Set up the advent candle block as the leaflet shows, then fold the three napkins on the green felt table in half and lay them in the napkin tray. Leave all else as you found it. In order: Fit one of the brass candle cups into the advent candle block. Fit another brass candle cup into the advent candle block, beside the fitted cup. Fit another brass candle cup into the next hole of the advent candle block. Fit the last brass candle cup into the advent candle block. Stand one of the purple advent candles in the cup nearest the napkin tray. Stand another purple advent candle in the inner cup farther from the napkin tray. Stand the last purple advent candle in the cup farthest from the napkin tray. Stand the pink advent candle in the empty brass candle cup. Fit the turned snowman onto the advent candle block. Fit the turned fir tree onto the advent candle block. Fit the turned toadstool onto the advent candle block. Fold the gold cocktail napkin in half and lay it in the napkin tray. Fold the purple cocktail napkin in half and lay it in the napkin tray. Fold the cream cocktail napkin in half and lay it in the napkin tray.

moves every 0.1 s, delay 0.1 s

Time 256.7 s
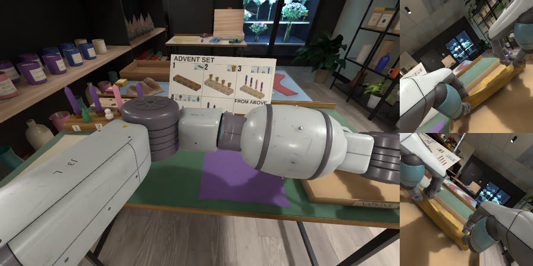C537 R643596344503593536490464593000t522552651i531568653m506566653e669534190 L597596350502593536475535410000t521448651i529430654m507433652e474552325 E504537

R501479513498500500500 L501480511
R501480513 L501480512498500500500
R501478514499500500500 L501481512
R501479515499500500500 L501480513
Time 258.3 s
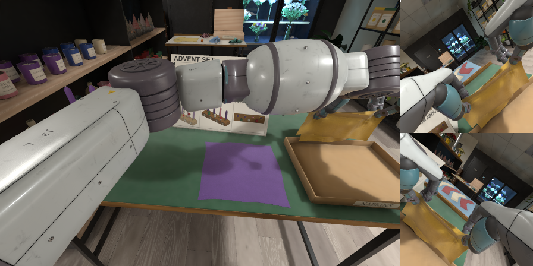C537 R645571371502596526490474596000t522552651i531568653m506566653e668541221 L599573376502596526476526407000t521448651i529430654m507433652e475534326 E504537

R501505519500500499500 L501505517
R501508515 L501508514
R501511511 L501510510500500500500
R501510508500500500500 L500509507
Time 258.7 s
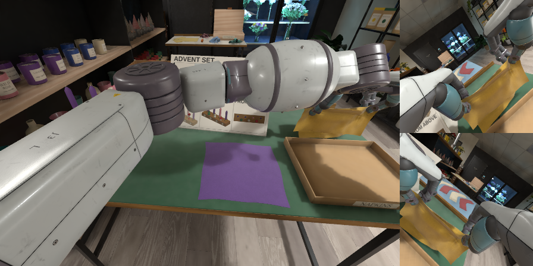C537 R646572379502597526490474596000t522552651i531568653m506566653e666543229 L599574383502597526476526406000t521448651i529430654m507433652e477536325 E504537

hold
L500502501
hold
hold
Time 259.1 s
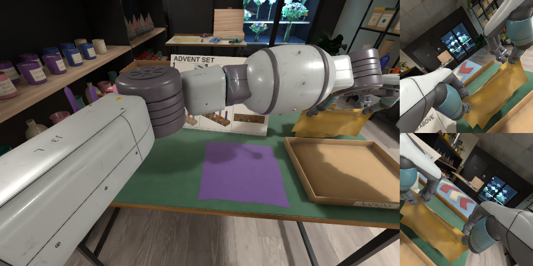C537 R646575382502597526490475596000t522552651i531568653m506566653e666544231 L600577385502597526476525406000t521448651i529430654m507433652e477537325 E504537

hold
hold
hold
hold
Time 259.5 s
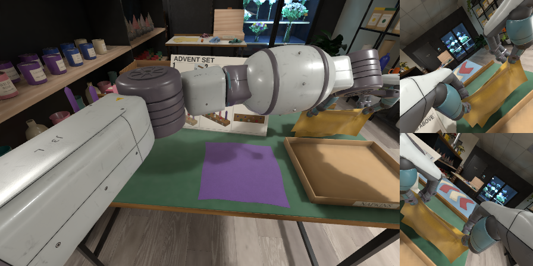C537 R646574381502597526490474596000t522552651i531568653m506566653e666544231 L600577385502597526476525406000t521448651i529430654m507433652e477537325 E504537

R500500500
hold
hold
hold
